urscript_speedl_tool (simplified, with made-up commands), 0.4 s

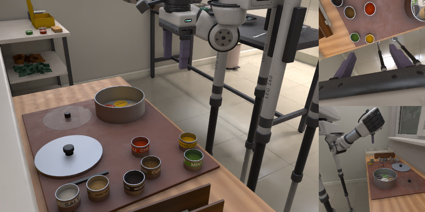R 44 236 700, 0 100 0, -41 0 91, 79. Base. Camera 534, 1 48 88, 100 -1 0

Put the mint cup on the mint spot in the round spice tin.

speedl(in_tool([-0.016, -0.094, 0.221, 0.01, 0.00, 0.00]), a=5)
rq_move(208)
set_base([0.000, 0.000, 0.000])
